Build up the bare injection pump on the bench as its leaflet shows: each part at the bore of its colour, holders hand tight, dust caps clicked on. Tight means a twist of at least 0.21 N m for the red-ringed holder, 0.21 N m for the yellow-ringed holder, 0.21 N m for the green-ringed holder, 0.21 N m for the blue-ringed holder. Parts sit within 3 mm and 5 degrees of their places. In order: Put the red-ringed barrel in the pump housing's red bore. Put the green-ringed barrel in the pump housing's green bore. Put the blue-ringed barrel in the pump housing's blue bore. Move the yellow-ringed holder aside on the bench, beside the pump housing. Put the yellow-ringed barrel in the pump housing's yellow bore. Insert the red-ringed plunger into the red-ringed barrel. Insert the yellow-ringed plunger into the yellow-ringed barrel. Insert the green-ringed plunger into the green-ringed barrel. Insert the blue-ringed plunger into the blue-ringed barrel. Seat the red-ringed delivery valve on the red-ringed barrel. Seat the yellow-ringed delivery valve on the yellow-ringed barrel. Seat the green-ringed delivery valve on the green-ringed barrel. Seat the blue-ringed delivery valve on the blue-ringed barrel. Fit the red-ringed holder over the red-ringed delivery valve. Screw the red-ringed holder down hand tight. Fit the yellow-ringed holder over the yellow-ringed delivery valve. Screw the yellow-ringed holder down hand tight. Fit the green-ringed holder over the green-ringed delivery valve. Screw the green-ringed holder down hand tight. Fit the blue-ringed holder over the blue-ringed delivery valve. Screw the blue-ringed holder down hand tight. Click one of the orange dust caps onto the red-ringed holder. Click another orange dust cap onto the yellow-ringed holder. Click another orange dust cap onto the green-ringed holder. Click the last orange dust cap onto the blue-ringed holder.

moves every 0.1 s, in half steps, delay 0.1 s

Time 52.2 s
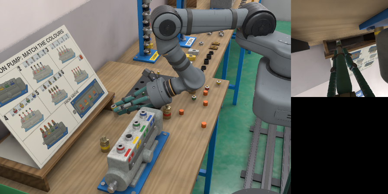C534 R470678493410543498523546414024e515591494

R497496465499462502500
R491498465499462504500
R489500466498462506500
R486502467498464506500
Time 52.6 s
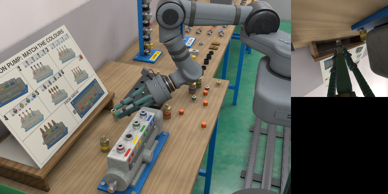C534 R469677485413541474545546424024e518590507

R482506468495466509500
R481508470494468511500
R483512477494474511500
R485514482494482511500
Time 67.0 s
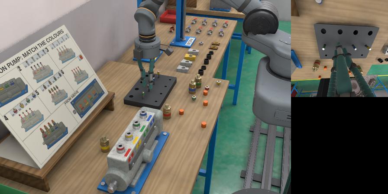C534 R498676534500600500459500591021e535557519

hold
R500500500500500500485
hold
hold
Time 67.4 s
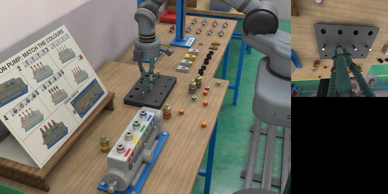C534 R498676534500600500459500591020e534558519

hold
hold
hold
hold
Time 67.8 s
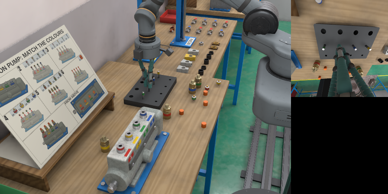C534 R498676534500600500459500591008e534558519

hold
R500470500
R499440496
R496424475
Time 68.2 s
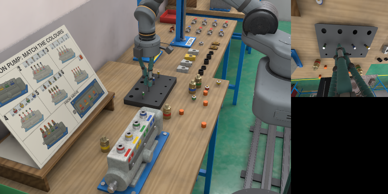C534 R498672534500600500460500591008e535556519

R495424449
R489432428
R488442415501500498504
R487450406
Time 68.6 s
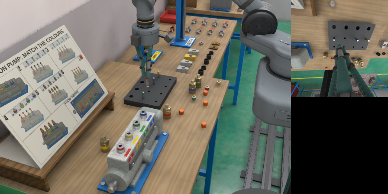C534 R496657522499600501459499591008e541546511

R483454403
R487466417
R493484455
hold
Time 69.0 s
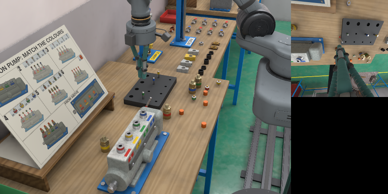C534 R493648503500600501460499591003e541540498

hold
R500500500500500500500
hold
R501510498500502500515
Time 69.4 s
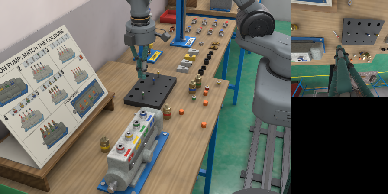C534 R492648503500600501460499591003e541540498

R504528501500508500500
R505544504500518500500
R504550501499528502500
R504552499499534502500
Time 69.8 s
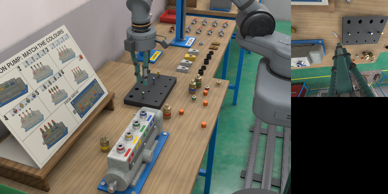C534 R493655503500600501469499595018e539542498

R504552501500536500500
R504552501500536500500
R504552501499536502500
R504552501499536502500
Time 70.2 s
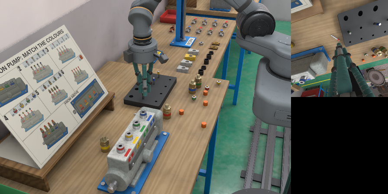C534 R494668503500600501499499600018e533548499

R506552502497536501500
R504548501499530502500
R504540501500522500500
R503524499500512500500
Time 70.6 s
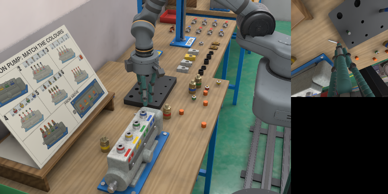C534 R495677504500600500519500598018e529553500

R500510500
hold
hold
R499518502
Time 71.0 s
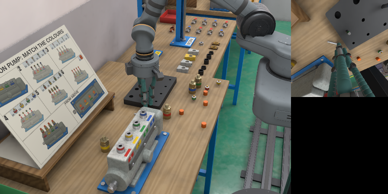C534 R495679504500600500523500597018e527555500

R499534502
R499536502
R500530500
R500520500
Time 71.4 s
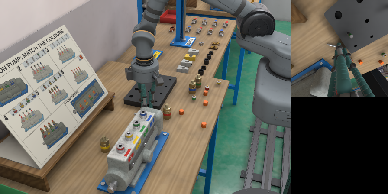C534 R495686504500600500523500597018e524559501

R500512500
hold
hold
hold
R500500500500500500489
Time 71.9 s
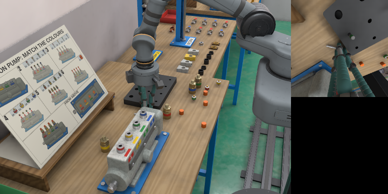C534 R495688504500600500523500597018e523561501

hold
hold
hold
hold
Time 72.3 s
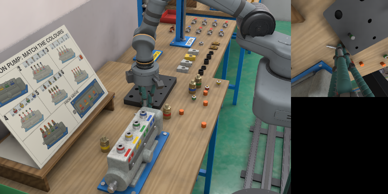C534 R495688504500600500523500597011e523562501

hold
R500500500500500500504
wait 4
R501472498
R501442498498504499500
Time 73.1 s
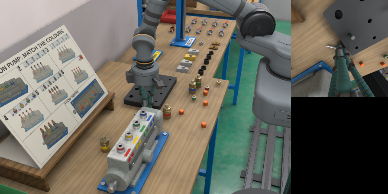C534 R495688504500600500523500597011e523562501

R502420488484518497500
R498414476469534491500
R492416461460542486500
R490420450457544483500
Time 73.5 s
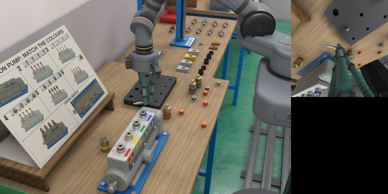C534 R495670500502599486539512591011e531551505

R488424438459546479500
R486428431457544476500
R484436424457542472500
R484442420458542468500
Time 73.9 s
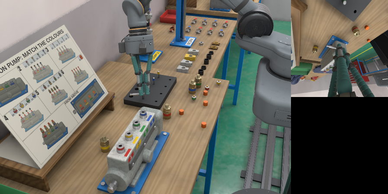C534 R493656489506591460566527571011e532550507

R483450416461540465500
R484454414462538463500
R483462411461534461500
R481466409460532458500
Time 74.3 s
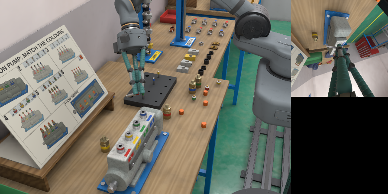C534 R488644469511571430591522536011e524556508

R480472408462528457500
R480478408464526453500
R482484407464522451500
R481488409464520451500
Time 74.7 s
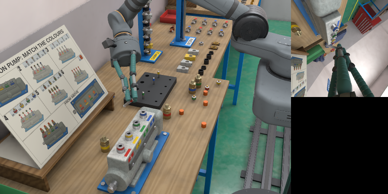C534 R484638450514544411599496514011e514567503

R481492409465516449500
R481496410467512450500
R481502417469508455500
R484506426474506461500
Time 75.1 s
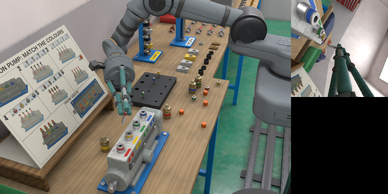C534 R480637432516517403594467509011e507579497

R488506443483504475500
R491506459493502489500
R497504478
hold
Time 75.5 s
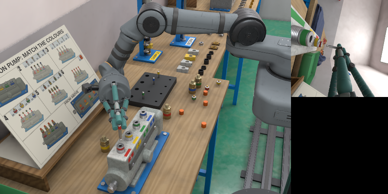C534 R477638419515500401586450513011e502591488

R500500500
hold
hold
R499506502
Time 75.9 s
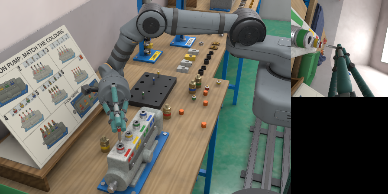C534 R477638418515500401586451513011e502591488

R496510505
R497512503
R499512502
R500510500
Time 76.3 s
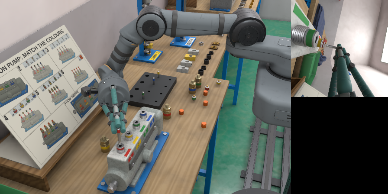C534 R477640419515500401586451513011e502593488

R500510500
R500510500
R500508500
hold
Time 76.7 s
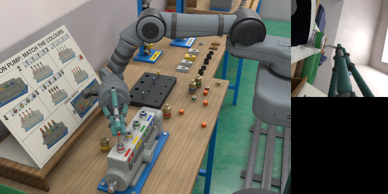C534 R477642419515500401586451513011e502595488

hold
hold
R500508500
R500516500
R500520500
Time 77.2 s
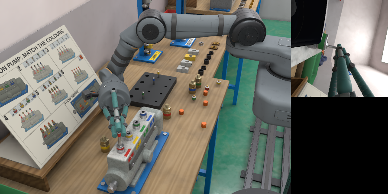C534 R477644419515500401586451513011e501597488

R500522500
R500518500
R500514500
hold
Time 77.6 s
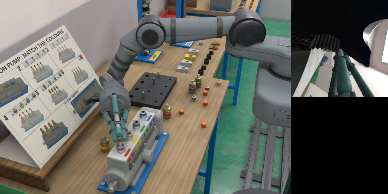C534 R477648419515500401586451513011e501600488

hold
hold
R499502502500500500514
R500502500500500500508
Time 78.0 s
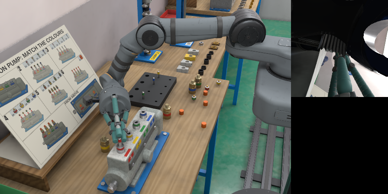C534 R477648419515500401586451513012e501601488

R500500500
hold
hold
hold
R499474502e506478506
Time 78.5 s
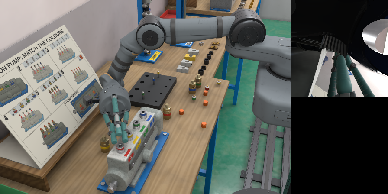C534 R477648419515500401586451513019e501601488

R502448507501500503503
R508448532506500513500
R513464558512498527500
R517484584517496542500
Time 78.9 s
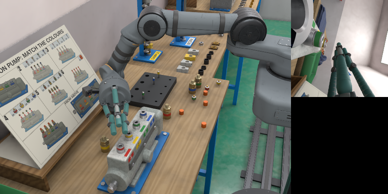C534 R478640423514505401589456511022e504588493

R522500599522492550500
R525510604526488554500
R525516604527484554500
R522520605527482554500
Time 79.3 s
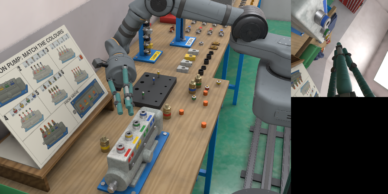C534 R483640444514528405599490511022e513574506

R523522604526480554500
R523522604526476552500
R523524604527472550500
R523526604528470546500
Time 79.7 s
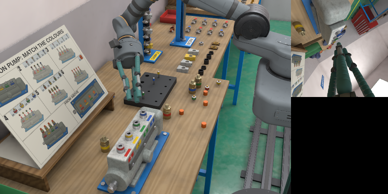C534 R488644467512552415593524528022e522566515

R521526603529468544500
R520526605529466544500
R522528605528462542500
R523528604529460538500e536486523
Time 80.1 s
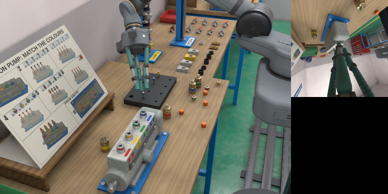C534 R493650490509572431571544555022e530560521

R520528605530460536500
R521528603531458532500
R521528603532456530500
R521528603532454528500
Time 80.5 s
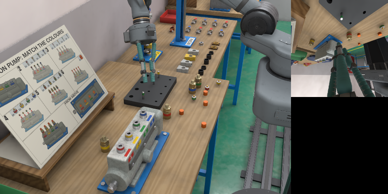C534 R498656512507587452538542583022e537557526

R522526605532454524500
R520526605532452522500
R520528605534450518500
R522526601533452514500
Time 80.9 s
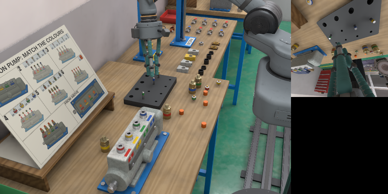C534 R503661532504596473504527596022e542555528

R520524598532454511500
R516522586526462509500
R513518570520472505500
R511512553
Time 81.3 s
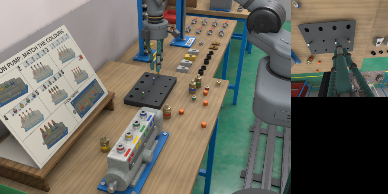C534 R507666553500600495469504595022e546555531

R508508537504496499500
R504504518
R500500506
hold
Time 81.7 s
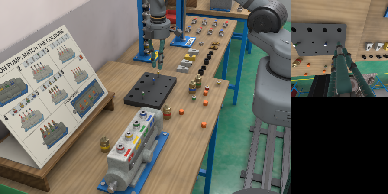C534 R510668561500600500463500593022e547557535

hold
R500518500
R500534500
R500536500
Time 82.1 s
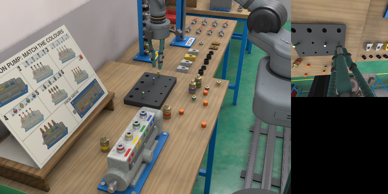C534 R509670561500600500463500593022e547558535

R500528500
R500518500
R500510500
hold
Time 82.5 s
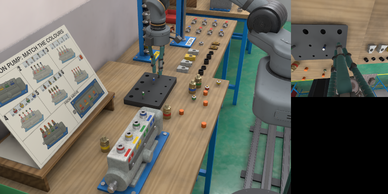C534 R509676561500600500463500593022e545561536

hold
hold
R500500500500500500485
hold
hold
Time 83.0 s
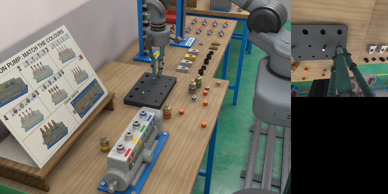C534 R509677561500600500463500593019e545562536

hold
hold
hold
R500500500500500500497
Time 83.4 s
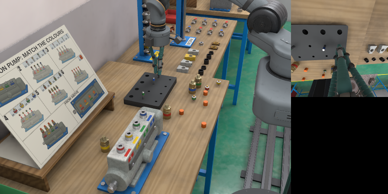C534 R509677561500600500463500593008e545562536

hold
hold
hold
hold
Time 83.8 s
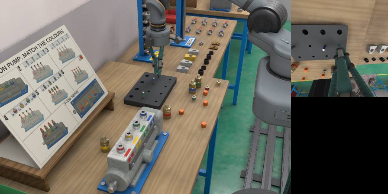C534 R509677561500600500463500593007e545562536

hold
R500470500
R500440494
R495426471
R490430444
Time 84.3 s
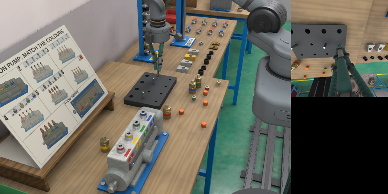C534 R509668560500600500463500593007e548555533

R486440421e512458447
R484450407
R484456401
R481460398
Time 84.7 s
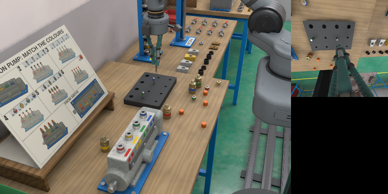C534 R506656543500600501463499593007e550546520

R479466397
R482468396
R482470396
R482472396
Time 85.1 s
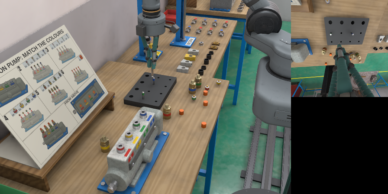C534 R502649523500600501463499593007e549541510

R480474395
R480476393
R480478393
R480478395
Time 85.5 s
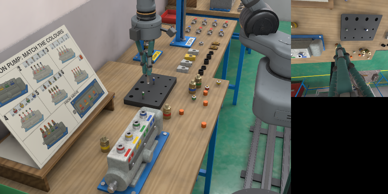C534 R496642498500600501463499593007e547537495

R480480393
R480482393
R480484393
R480486393
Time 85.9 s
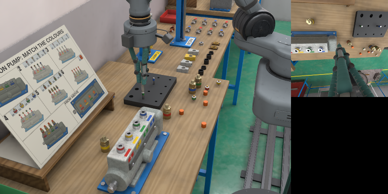C534 R492638478500600501463499593007e544537486

R481488391
R480488393e478516443
R480492395
R481498398
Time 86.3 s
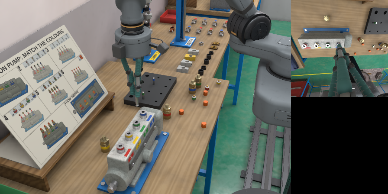C534 R487635451500600501463499593007e537540470

R481502409
R485506423
R490510445
R494512464
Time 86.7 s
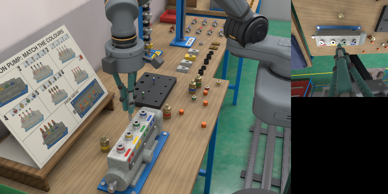C534 R483636433500600501463499593007e532544458

R496508482
R498502493
hold
hold
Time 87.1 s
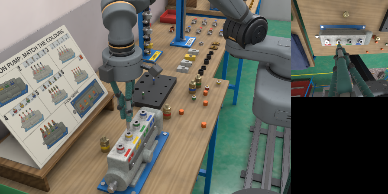C534 R482638429500600501463499593007e531545457

R500508500
R500516500
R499518502
R499520502
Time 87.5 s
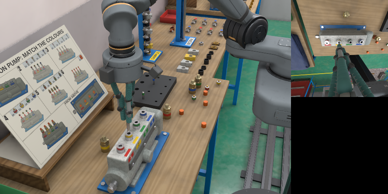C534 R482639429500600500463500593007e531546457

R500528500
R500534500
R500536500
R500532500
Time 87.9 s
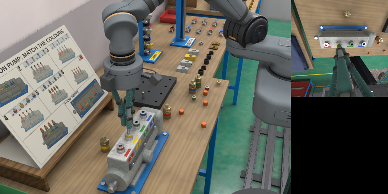C534 R482646429500600500463500593007e529548456

R500524500
R502516501
R500508500
hold
